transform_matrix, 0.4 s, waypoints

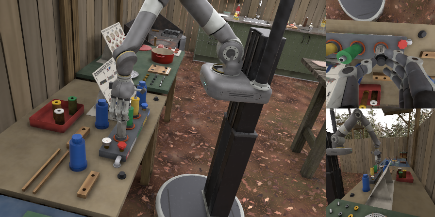R 540 134 179, 0 0 -100, 24 97 0, 24, tips 0 -23 176, 30 18 177, 0 24 179, -30 19 177. Base. Camera 476 1195 813, -10 -87 -48, -99 5 12
matrix: -0.970 0.244 -0.003 0.540 0.244 0.970 -0.003 0.134 0.002 -0.004 -1.000 0.179; gripper: 0.024; thumb: 0.000 -0.023 0.176; index: 0.030 0.018 0.177; middle: 0.000 0.024 0.179; ring: -0.030 0.019 0.177
base: 0.000 0.000 0.000

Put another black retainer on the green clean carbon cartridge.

matrix: -0.969 0.247 0.007 0.541 0.247 0.969 -0.003 0.154 -0.007 -0.001 -1.000 0.239; gripper: 0.059; thumb: 0.000 -0.043 0.176; index: 0.030 0.041 0.178; middle: 0.000 0.042 0.178; ring: -0.030 0.042 0.178
base: -0.001 0.000 0.000
